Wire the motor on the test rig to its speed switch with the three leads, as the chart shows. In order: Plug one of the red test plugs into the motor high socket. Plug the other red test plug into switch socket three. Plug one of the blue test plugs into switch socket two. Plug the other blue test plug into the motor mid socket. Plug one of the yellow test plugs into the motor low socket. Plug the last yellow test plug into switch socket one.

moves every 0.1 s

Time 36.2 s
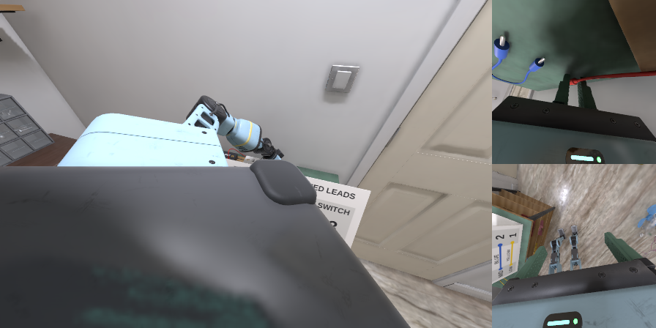C542 R593563211500600500531500405110e567485142 L551648414562576519471499596017e470555371 E572542

L500504500
hold
hold
L503502501499500501513
L505501502
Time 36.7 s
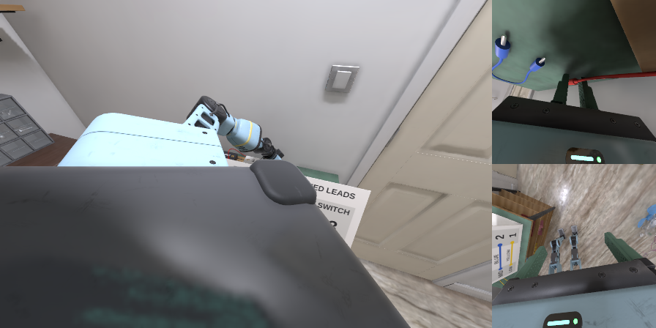C542 R593563211499600500531500405110e567485143 L552648414561577518471500596028e470556371 E572542

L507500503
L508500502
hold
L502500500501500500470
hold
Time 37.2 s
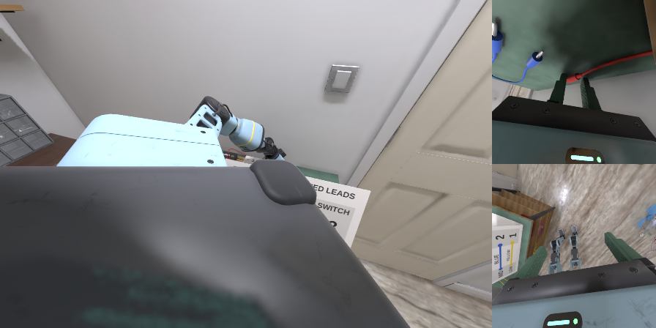C542 R593563211499600500531500405110e567485142 L554648415561577519471499596020e473556371 E572542

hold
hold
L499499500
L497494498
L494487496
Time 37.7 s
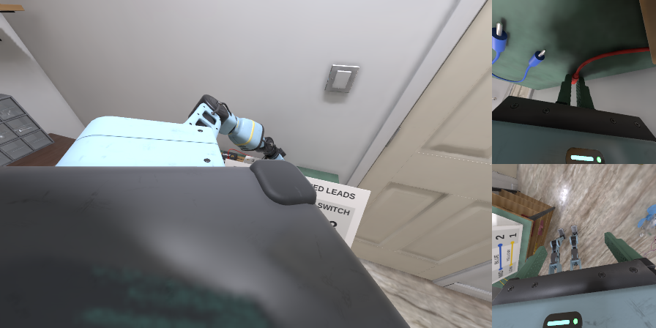C542 R593563211499600500531500405110e567485142 L553646414561577519471499596011e472555371 E572542

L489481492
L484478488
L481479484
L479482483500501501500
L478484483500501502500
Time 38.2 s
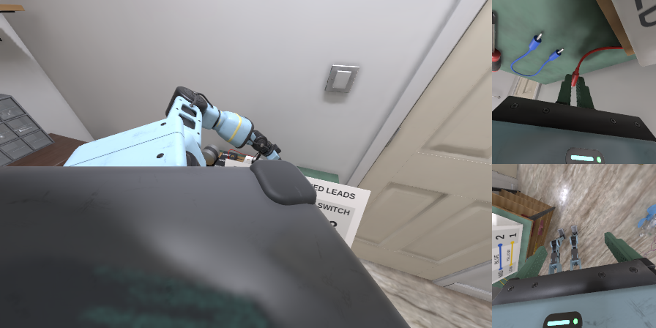C542 R593563211499600500531500405110e567485142 L544636407561577519472499596011e457548369 E572542

Re500500501 L478484484501501503500e464500490
L474485484504503507500
L469486484507506512500
L471488488510507516500
L474493492511509521500
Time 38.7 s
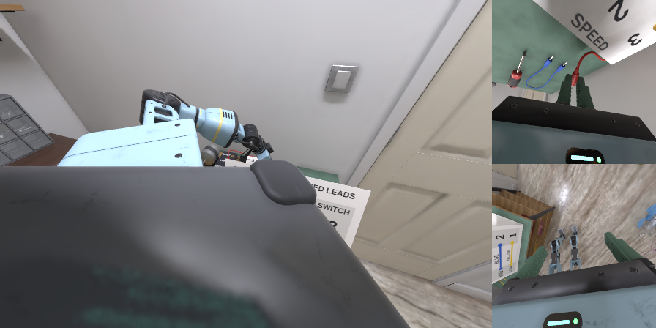C542 R593563211500600500531500405110e567485142 L529629399546585525482482597011e439548364 E572542

L477495496512510523500
L478495498511510525500
L478494500510510525500
L478494501509511525500
L478494503508511526500
